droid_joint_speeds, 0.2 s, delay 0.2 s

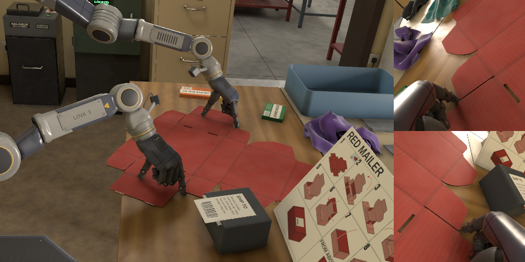R joints 37 21 -59 92 -8 -83 53, 502 -193 13, -6 4 -100, 87 -49 -7, 72, tips 15 -12 123, 15 107 123, 6 44 74, -10 40 67, -21 39 60. L joints 9 62 -43 22 55 -49 -31, 704 157 14, -6 4 -100, -87 49 7, 72, tips 15 12 123, 15 -106 124, 6 -44 74, -10 -40 66, -21 -39 60. Torso joints 608. Base. Camera 434 -1099 675, 13 86 -49, 99 -10 9

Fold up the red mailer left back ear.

[-0.03, -0.07, -0.02, 0.14, -0.05, -0.12, 0.03, 0.25, 0.000, 0.000, 0.000, 0.000, 0.000, 0.000, 0.000, 0.000, 0.000, 0.000, 0.000, 0.000, 0.000, 0.000, 0.000, 0.37, -0.33, -0.19, 0.88, -0.31, -0.21, 0.47, 0.25, 0.000, 0.000, 0.000, 0.000, 0.000, 0.000, 0.000, 0.000, 0.000, 0.000, 0.000, 0.000, 0.000, 0.000, 0.000, 0.000, 0.000, 0.000, 0.00]
